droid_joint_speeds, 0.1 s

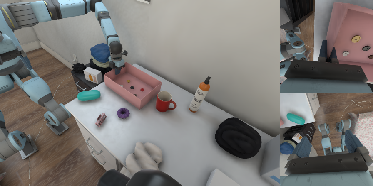R joints 103 9 -84 93 -76 97 -95, 508 64 336, 0 0 -100, 0 -100 0, 94. L joints 103 81 -123 107 86 -71 -64, 477 551 56, -2 0 -100, 100 0 -2, 3. Torso joints 176. Camera 1071 37 644, -43 56 -71, 76 65 6

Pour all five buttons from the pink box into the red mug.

[-0.01, -0.01, 0.00, -0.02, 0.00, 0.00, -0.01, 0.00, 0.16, 0.07, 0.22, 0.11, -0.33, -0.20, 0.13, 1.00, 0.000]
